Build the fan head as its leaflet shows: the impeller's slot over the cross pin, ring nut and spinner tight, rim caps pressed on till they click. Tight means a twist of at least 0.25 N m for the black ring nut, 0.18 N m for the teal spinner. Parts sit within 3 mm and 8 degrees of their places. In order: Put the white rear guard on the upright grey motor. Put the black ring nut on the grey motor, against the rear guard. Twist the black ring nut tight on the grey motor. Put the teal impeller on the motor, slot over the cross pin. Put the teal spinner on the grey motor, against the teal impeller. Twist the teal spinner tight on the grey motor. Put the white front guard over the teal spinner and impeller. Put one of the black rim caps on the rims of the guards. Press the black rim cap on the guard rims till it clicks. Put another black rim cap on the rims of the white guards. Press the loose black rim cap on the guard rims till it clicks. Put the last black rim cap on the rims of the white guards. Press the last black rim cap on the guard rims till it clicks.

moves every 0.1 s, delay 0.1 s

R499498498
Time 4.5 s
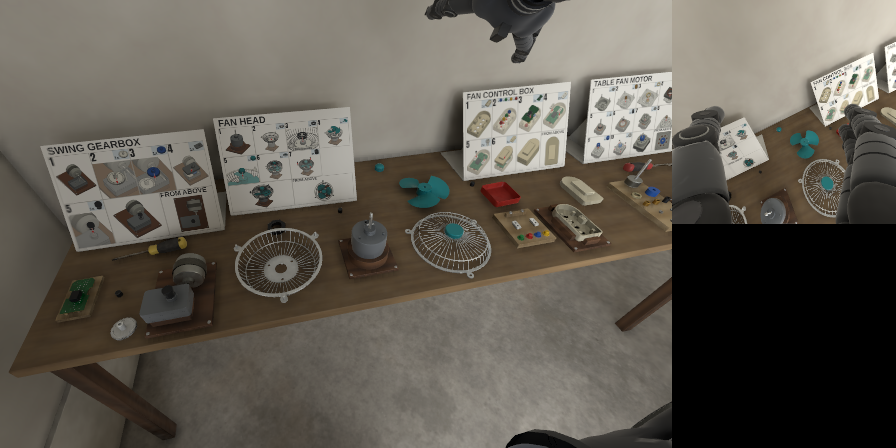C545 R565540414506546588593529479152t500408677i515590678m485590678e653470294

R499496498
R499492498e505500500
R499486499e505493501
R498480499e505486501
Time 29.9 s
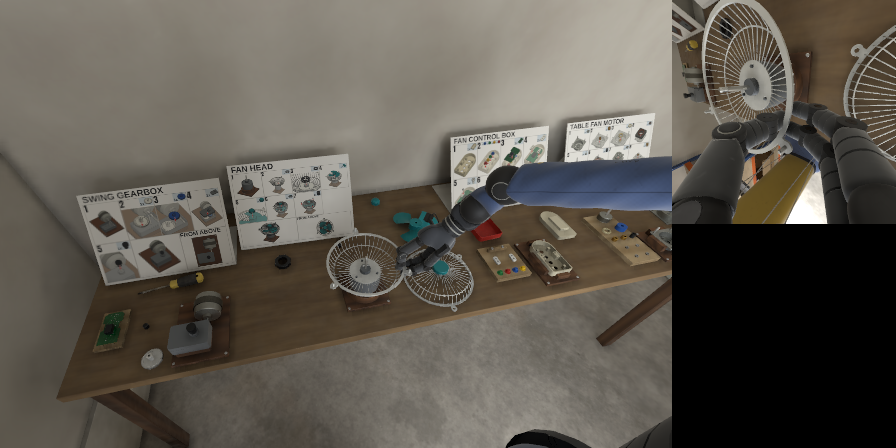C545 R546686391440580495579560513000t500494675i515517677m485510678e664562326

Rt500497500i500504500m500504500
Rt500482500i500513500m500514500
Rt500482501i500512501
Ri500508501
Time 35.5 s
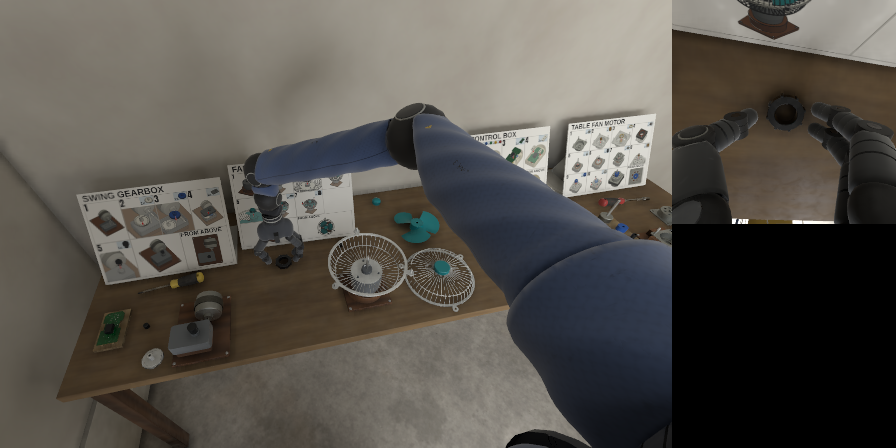C545 R452713420503600500597497526067t500454676i515544678m485544678e537576379

Rt500505500i500495500m500495500
Ri500495500m500495500
Rt500505500i500495500m500495500
Ri500495500m500495500
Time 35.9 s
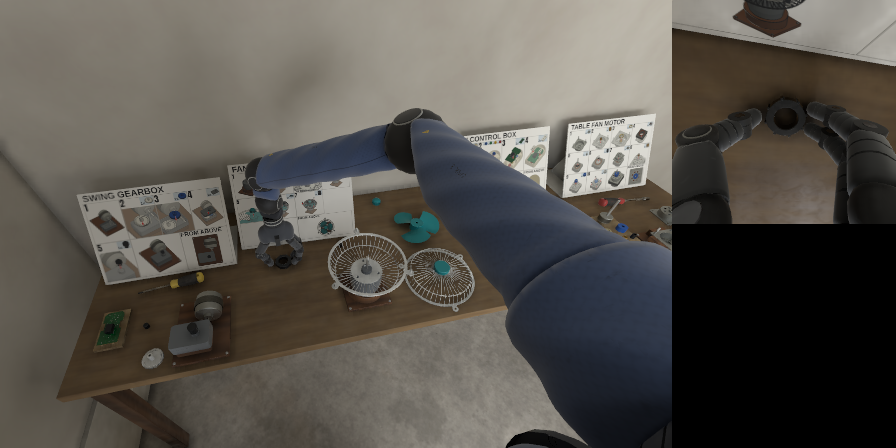C545 R452715421502600500597498526057t500459676i515539678m485539678e537578379

Rt500505500i500495500m500495500
Rt500500501i500495500m500500501
Ri500499500
Rt500510498i500494498m500493498
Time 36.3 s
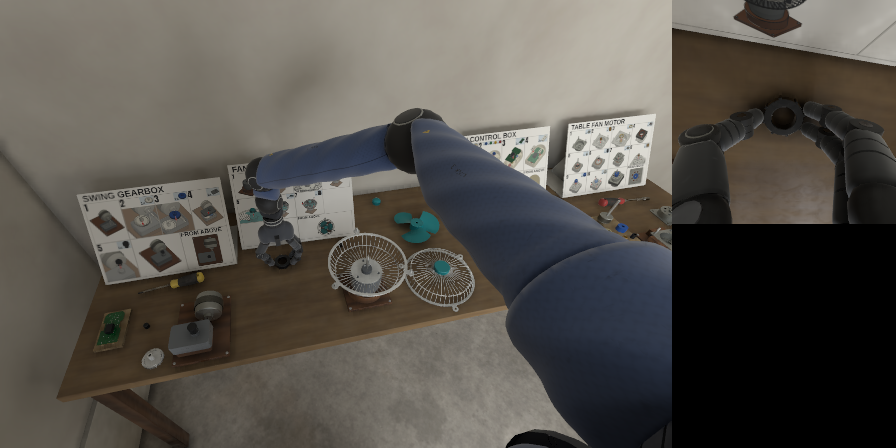C545 R452715421502600500597498526051t500461677i515534678m485535678e537578379

Rt500521494i500486496m500483496
Rt500529490i500480494m500478493
Rt500525492m500478494
Rt500525492i500482495m500477493
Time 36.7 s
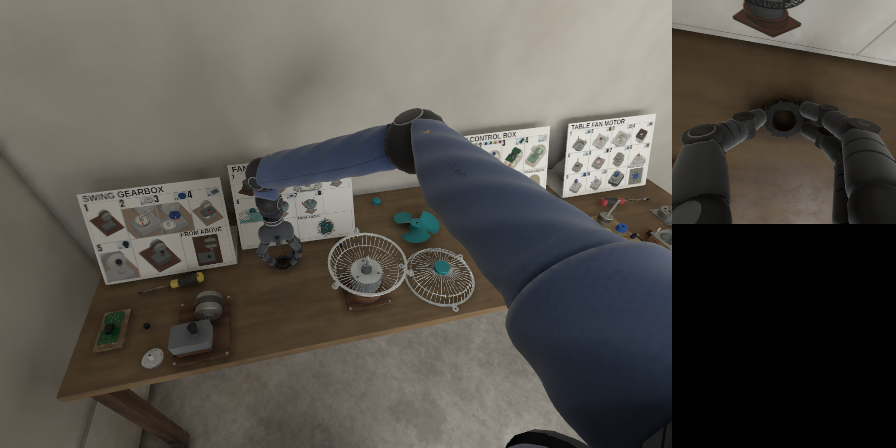C545 R452715421502600500597498526043t500466675i515529677m485534678e537578379

hold
hold
R500488498
R500476498501499500500
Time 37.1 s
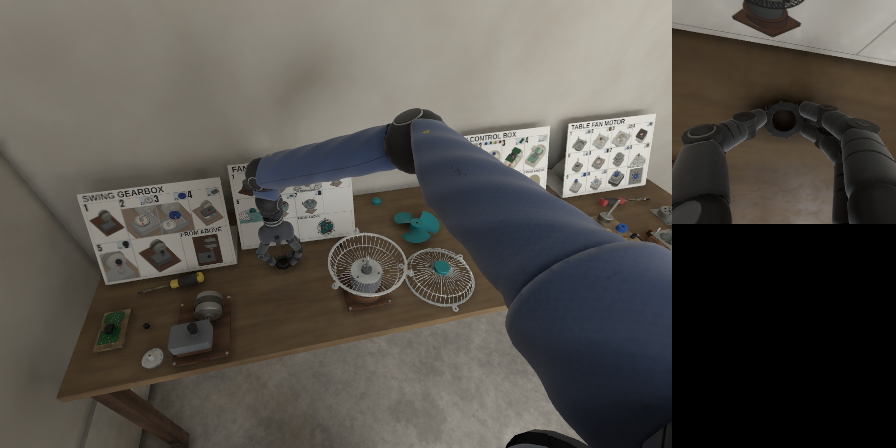C545 R452715420502600500597498526043t500466676i515529677m485533678e537578379

R504462497507496504500
R510454494512492507500
R519449490515489508500e561462506
R524450486516488507500
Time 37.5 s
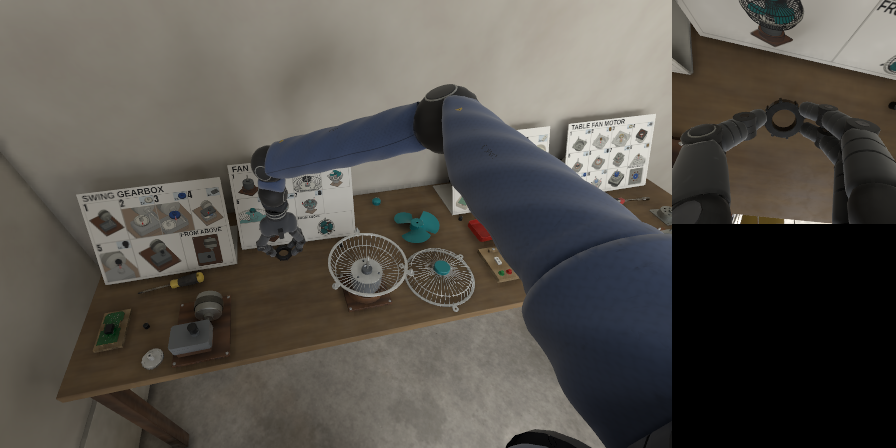C545 R455699419496599512594500533043t500466676i515529677m485533678e550568381

R531454483515488505500
R538458481513488503500
R544462480510488500500
R548465479507488497500
